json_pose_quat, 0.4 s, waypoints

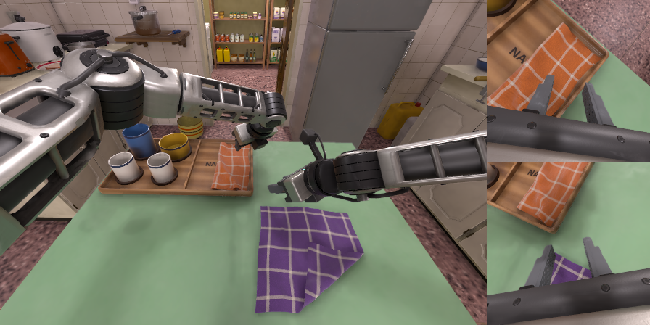R 456 -24 91, 47 49 -74, 71 -70 -1, 43. L 606 92 92, 46 35 -82, 61 -79 1, 43. Base. Camera 123 14 452, 74 13 -67, 17 -99 0
{"right": {"position": [0.456, -0.024, 0.091], "rotation": [0.144, -0.860, -0.360, -0.333], "gripper": 0.043}, "left": {"position": [0.606, 0.092, 0.092], "rotation": [0.094, -0.902, -0.308, -0.287], "gripper": 0.043}, "base": [0.000, 0.000, 0.000]}

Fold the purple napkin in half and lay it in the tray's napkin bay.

{"right": {"position": [0.437, -0.113, 0.086], "rotation": [0.211, -0.759, -0.548, -0.281]}, "left": {"position": [0.520, 0.057, 0.088], "rotation": [0.148, -0.814, -0.506, -0.243]}}
